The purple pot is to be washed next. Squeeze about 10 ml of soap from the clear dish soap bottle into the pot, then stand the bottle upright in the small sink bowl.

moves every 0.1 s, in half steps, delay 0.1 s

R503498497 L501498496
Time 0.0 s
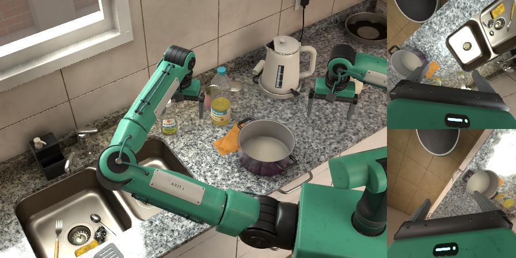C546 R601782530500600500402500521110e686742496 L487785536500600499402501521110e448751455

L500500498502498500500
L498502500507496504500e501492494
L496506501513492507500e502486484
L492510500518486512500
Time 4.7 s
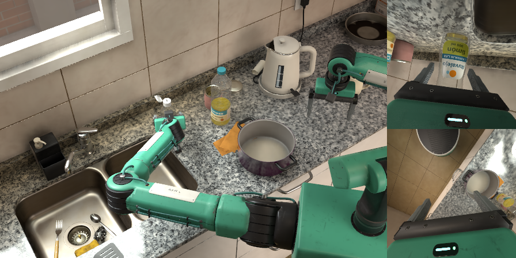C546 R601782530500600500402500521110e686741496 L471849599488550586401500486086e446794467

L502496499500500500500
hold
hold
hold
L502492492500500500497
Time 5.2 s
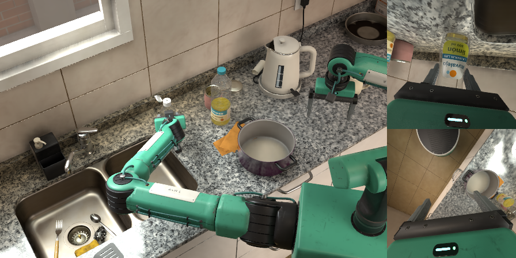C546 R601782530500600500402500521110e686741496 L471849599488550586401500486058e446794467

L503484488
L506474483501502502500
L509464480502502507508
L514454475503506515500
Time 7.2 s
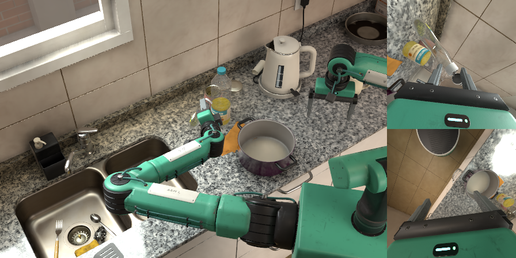C546 R601782530500600500402500521110e686741496 L507819582491517598464408512047e445791465

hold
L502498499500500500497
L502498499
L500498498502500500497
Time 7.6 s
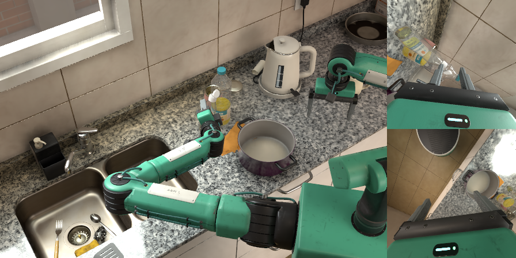C546 R601782530500600500402500521110e686741496 L507819582491517598464408513041e445791465

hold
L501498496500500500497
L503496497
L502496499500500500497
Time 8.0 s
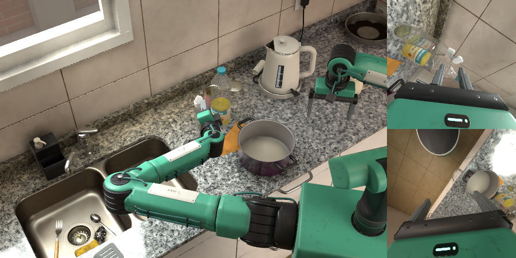C546 R601782530500600500402500521110e686742496 L507819582491516598464407512035e445791465

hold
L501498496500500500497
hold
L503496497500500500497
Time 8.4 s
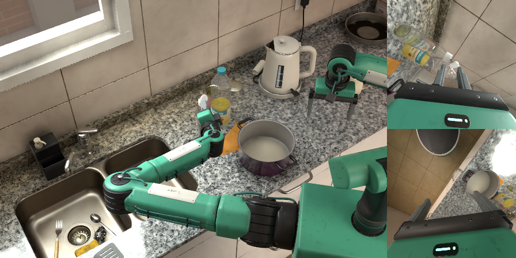C546 R601782530500600500402500521110e686742496 L507819582491516598464408512029e445791465

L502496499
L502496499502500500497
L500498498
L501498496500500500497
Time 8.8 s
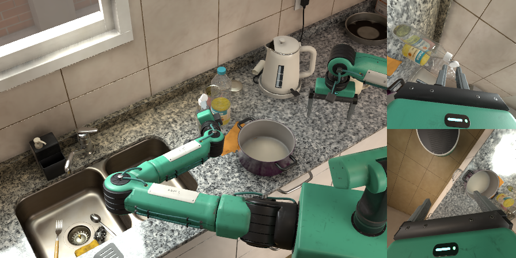C546 R601782530500600500402500521110e686741496 L507819582491516598464407512023e445791465

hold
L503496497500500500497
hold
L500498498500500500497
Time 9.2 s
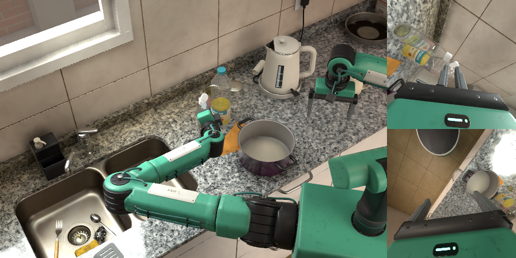C546 R601782530500600500402500521110e686741496 L507819582491516598464408512017e445791465

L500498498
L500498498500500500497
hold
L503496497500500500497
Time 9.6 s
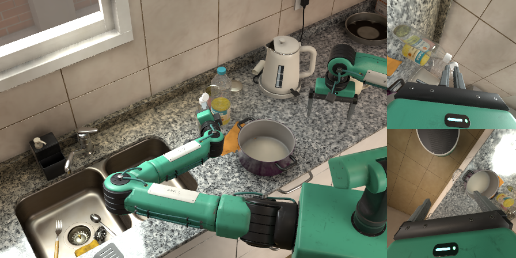C546 R601782530500600500402500521110e686741496 L507819582491516598464408512011e445791465

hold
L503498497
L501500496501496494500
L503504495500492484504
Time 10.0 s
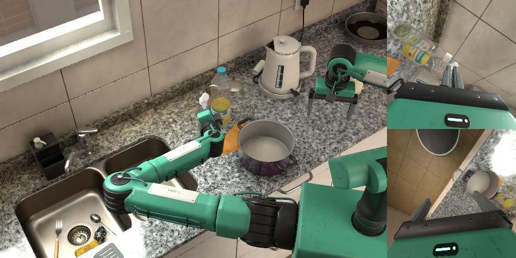C546 R601782530500600500402500521110e686741496 L507819582491516598464408512005e445791465

L506510493498486473500
L506514491499480463512
L506518491497474452500
L507520489496472448510
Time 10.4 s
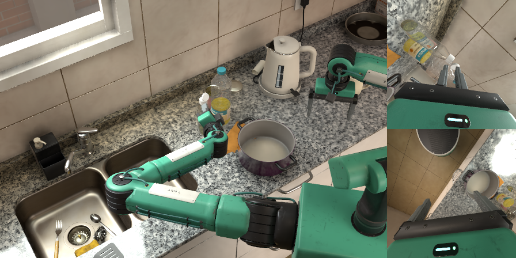C546 R601782530500600500402500521110e686742496 L508822581485519597446416508019e446794467

L507520489496470446500
L509522488497470444509
L509522488497470444500
L509522488497470444510
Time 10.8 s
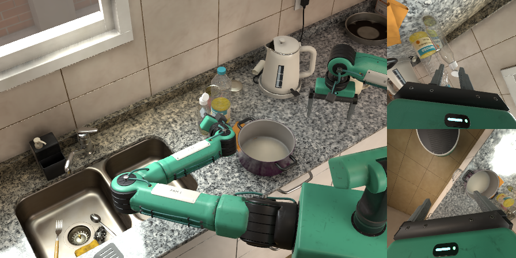C546 R601782530500600500402500521110e686741496 L509826579475530592417444495038e449801472

L509522488496470446500
L511520488498472450507
L511518490499474454500
L508514492499480463500e508510510
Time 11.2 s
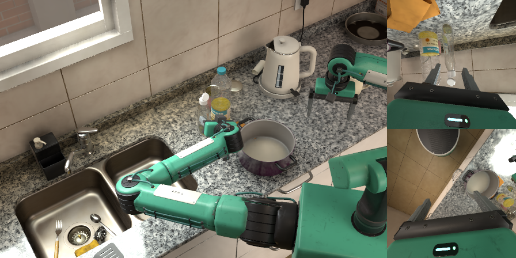C546 R601782530500600500402500521110e686741496 L511831577470543585405480476055e452806475

L506510493498486475500
L503504495499492485500
L503500497
L503498497500500498503
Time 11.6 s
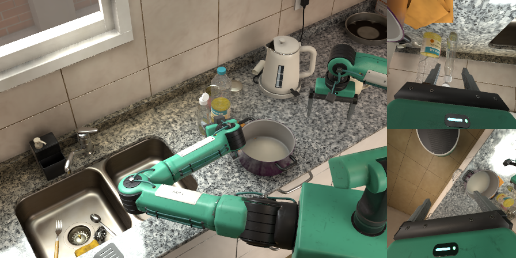C546 R601782530500600500402500521110e686741496 L512834576470550581406499466055e453808477

hold
hold
hold
hold
L499502506
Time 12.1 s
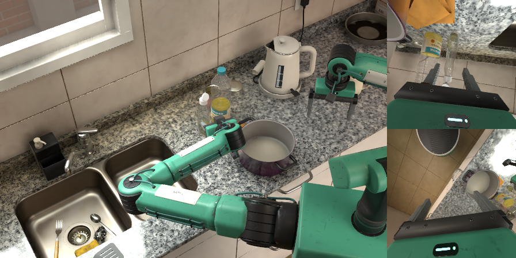C546 R601782530500600500402500521110e686741496 L512834576470550581406500465058e453808476

L494508515
L489518530500498500500
L485528544500496500500
L483534555
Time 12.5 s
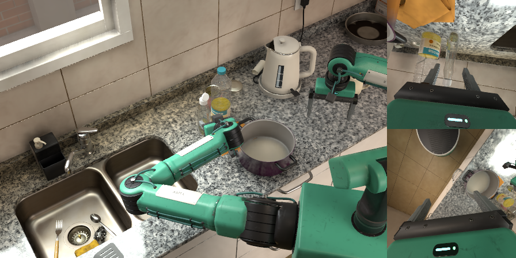C546 R601782530500600500402500521110e686741496 L510838581469550581406500465058e454810477

L482534557500498500500
L481530553500498500500
L483526543
L486520534502498500500
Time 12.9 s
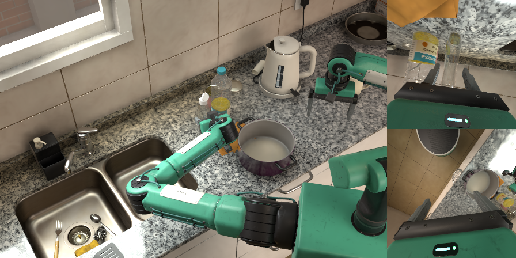C546 R601782530500600500402500521110e686741496 L506845593468551580407500463058e458815481

L490514524
L494508517
L498504510
L500500502
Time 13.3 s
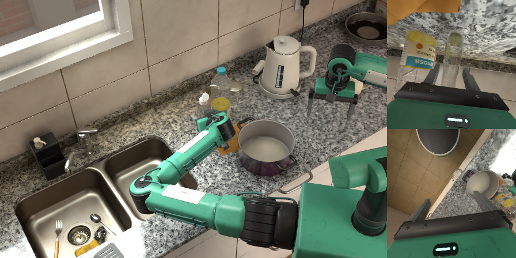C546 R601782530500600500402500521110e686741496 L504849599467550580407500462058e460818483

hold
L500496498500500500472
L500496498
hold
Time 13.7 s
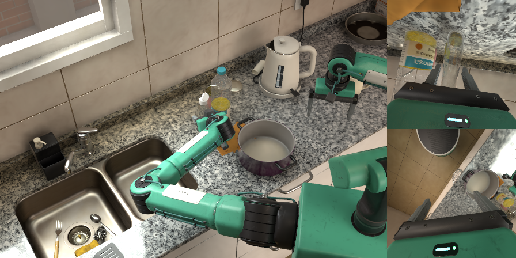C546 R601782530500600500402500521110e686741496 L503849599467550580407500462043e460818484

hold
hold
L501498496500500500492
hold
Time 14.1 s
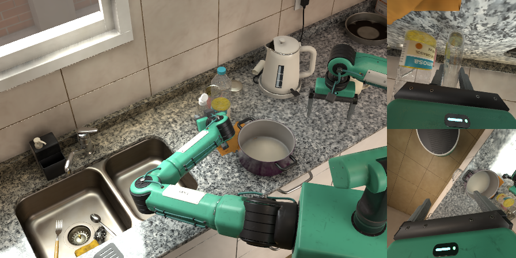C546 R601782530500600500402500521110e686741496 L503849599467550580407500462035e460818484

hold
R497498503502498500496 L503492495500500500506
R489498510504494501500 L504486491
R481498518508488502497 L503472486
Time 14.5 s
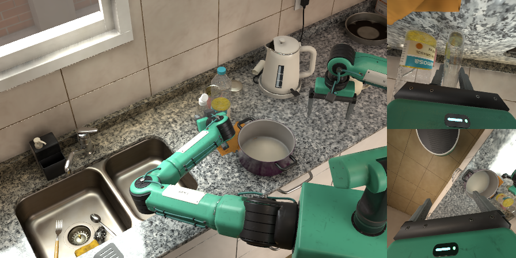C546 R600782531500600500402500520106e686741496 L504848598467550580407500462035e460818484

R471498528514484503500 L507460479500502500500
R461496542518480502497 L514446468500506500500e481468491
R453496550520474503500 L518436459500510500500
R443496558524468504497 L524426450500516500500
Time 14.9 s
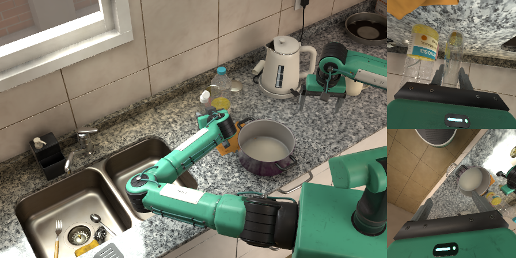C546 R593781538498599510400497508100e680742498 L505840594470550581406500465035e458814482

R437496565528466505500 L534422444500520500500
R435496567529466507497 L546426443500526500500
R436496569529464507500 L560434446500532500500
R436494569530464505497 L575448452500536500500
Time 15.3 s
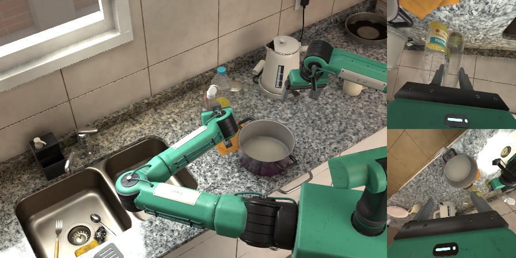C546 R578781554488595528402494479094e668745501 L515823581486550585401500483035e451802475

R434492569528464505500 L588460459500540500500
R438494561526468504497 L601476466500542500500
R446496555523472506500 L607486472500542500500
R454494545521476505497 L608494476500542500500e520520529
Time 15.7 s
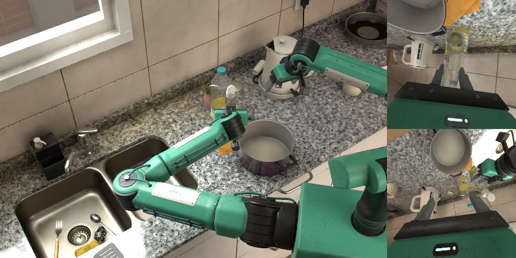C546 R564780568477589541410497456088e658748502 L534818574511551586401500512035e451803477

R465494535518480504500 L604496479502538500500e518520529
R476494523512486503497 L587496482502532499500
R485496513508492502500 L567498485500526500500
R493496504504496501497 L544498490500518500500
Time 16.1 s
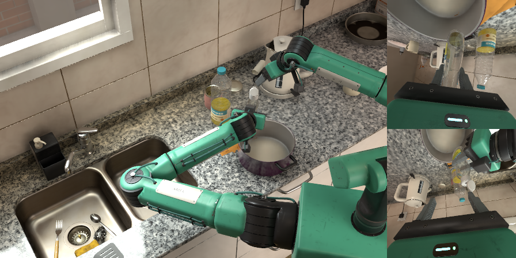C546 R559780573471585545416500446082e654750502 L551818571529550582406500534035e455805481

L529498492500512500500
R503498497501500502497 L516498494
hold
R503498497500500500497
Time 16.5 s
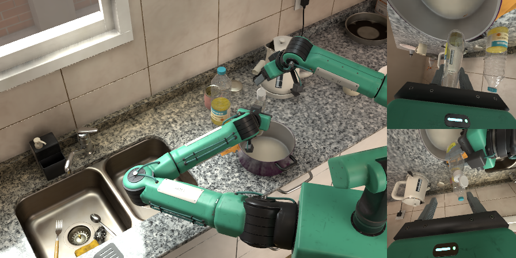C546 R558780574470584546416500445076e653751503 L556818571535550579409500541035e456807484

hold
R501496496500500500497
hold
R503498497500500500497
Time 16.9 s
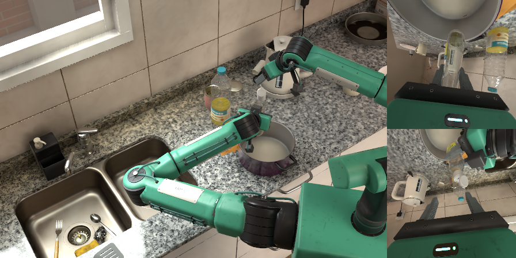C546 R558780574470584546416500445070e653751503 L556818571535550579409500541035e456807484

hold
R503498497500500500497
hold
R503498497500500500497
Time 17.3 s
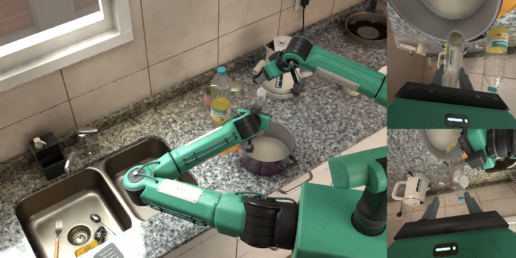C546 R558780574470584545416500445064e653751503 L556818571535550579409500540035e456807484

hold
R501498496500500500497
hold
R501498496502500500497
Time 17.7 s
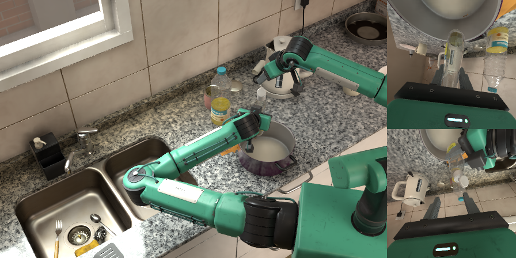C546 R558780574470584545416500445058e653751503 L556818571535550579409500540035e456807484

hold
R503496497500500500497
hold
R503498497500500500497
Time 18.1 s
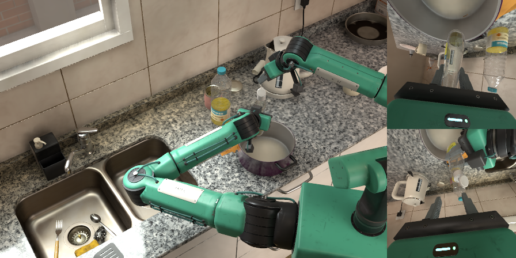C546 R558780574470584546416500445052e653751503 L556818571535550579409500540035e456807484

hold
R503498497500500500497
hold
R501498496500500500497
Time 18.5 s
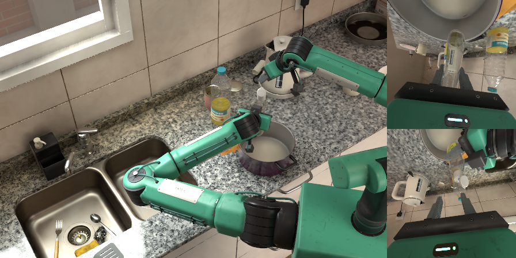C546 R558780574470584545416500445046e653751503 L556818571535550579409500540035e456807484

hold
R503498497500500500497
hold
R503496497502500500497
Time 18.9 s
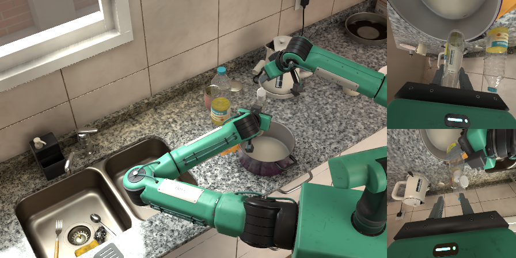C546 R558780574471584545416500445040e653751503 L556818571535550579409500540035e456807484

hold
R501498496500500500497
hold
R503498497500500500497
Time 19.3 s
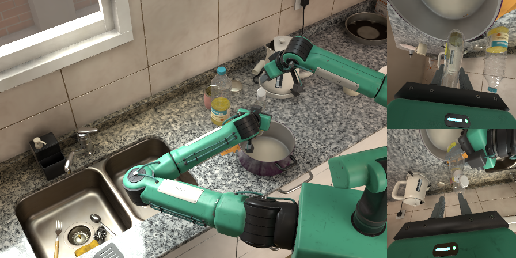C546 R558780574471584546416500445034e653751503 L556818570535550579409500540035e456807484

hold
R503498497500500500497
hold
R501498496500500500497
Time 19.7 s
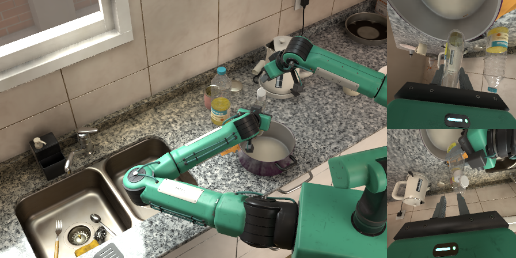C546 R558780574471584546416500445028e653751503 L556818571535550579409500540035e456807484

hold
R503496497500500500497
hold
R503498497501500502497
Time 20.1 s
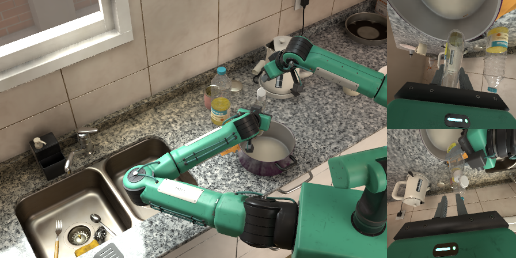C546 R558780574471584545416500445022e653751503 L556818571535550579409500540035e456807484

R501498496
R503498497500500500497
hold
R501498496500500500497
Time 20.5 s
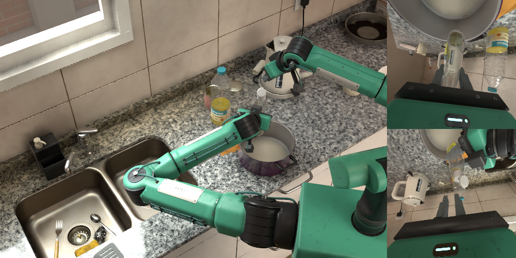C546 R558780574470584546416500445016e654751503 L556818571535550579409500540035e456807484

hold
R503498497500500500497
R503498497500500500540
R508498502500500500540
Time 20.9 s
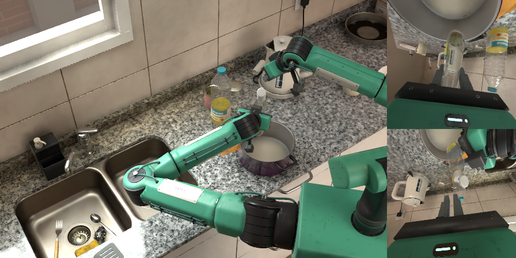C546 R558780574470584545416500445010e653751503 L556818571535550579409500540035e456807484

R512498509500500500540
R519500517500500500539
R524506522
R524514520
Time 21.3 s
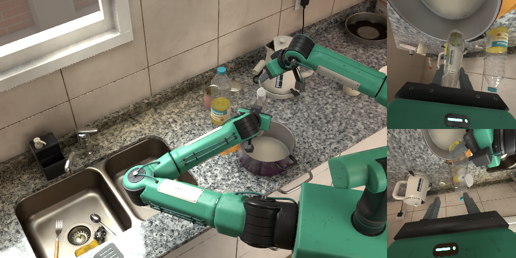C546 R560780577470584545416500445069e654751503 L556818571535550579409500540035e456807484

R520522513
R507524496
R498520481
R492510471
